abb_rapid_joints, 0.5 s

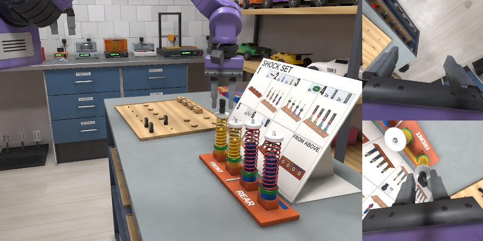R joints 142 29 -56 97 39 -49 -88, 293 -646 997, 1 0 -100, -38 92 0, 32. L joints 155 13 23 102 -4 -72 49, 490 166 1153, 0 0 -100, 0 100 0, 94. Torso joints 838. Base. Camera -474 -966 1220, 82 48 -31, 50 -86 0
T_ROB_R: MoveAbsJ [142.4,28.7,-56.0,97.0,39.1,-49.4,-88.4], vmax, fine, tool0;
T_ROB_R: g_MoveTo 32.1;
T_ROB_L: MoveAbsJ [155.0,13.3,23.0,101.8,-4.1,-72.0,48.5], vmax, fine, tool0;
T_ROB_L: g_MoveTo 94.0;
Set_torso [837.5];
Set_base [0.0,0.0,0.0];

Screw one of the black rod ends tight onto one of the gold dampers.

T_ROB_R: MoveAbsJ [146.1,31.0,-54.8,96.9,31.5,-47.9,-109.5], vmax, fine, tool0;
T_ROB_R: g_MoveTo 0.1;
T_ROB_L: MoveAbsJ [155.0,13.3,23.0,101.9,-4.1,-71.9,48.5], vmax, fine, tool0;
Set_base [-0.2,0.0,0.0];
